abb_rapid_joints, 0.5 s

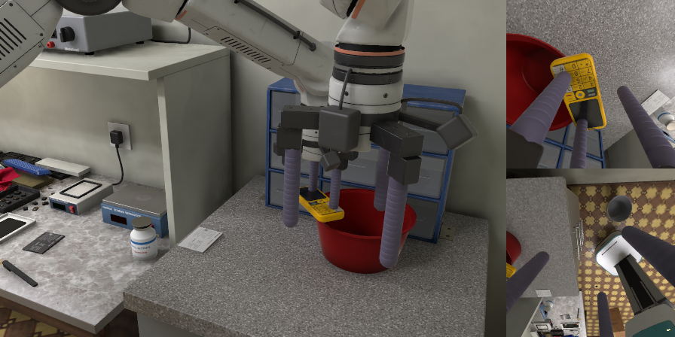R joints 157 5 22 91 10 -82 47, 598 -120 294, 0 0 -100, 0 -100 0, 116. L joints 133 -8 -6 73 31 -72 -72, 718 212 139, -1 0 -100, -100 -4 1, 75. Torso joints 732. Camera 350 -503 548, 30 87 -39, 94 -33 0
T_ROB_R: MoveAbsJ [156.8,5.1,21.8,91.1,9.5,-81.8,46.8], vmax, fine, tool0;
T_ROB_R: g_MoveTo 116.0;
T_ROB_L: MoveAbsJ [133.2,-8.1,-6.3,73.1,31.3,-72.2,-71.6], vmax, fine, tool0;
T_ROB_L: g_MoveTo 75.0;
Set_torso [732.3];

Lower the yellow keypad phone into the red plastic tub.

T_ROB_R: MoveAbsJ [156.8,5.1,21.9,91.1,9.6,-81.9,46.8], vmax, fine, tool0;
T_ROB_L: MoveAbsJ [119.2,-5.5,-6.4,46.8,34.0,-86.1,-58.5], vmax, fine, tool0;
T_ROB_L: g_MoveTo 65.3;
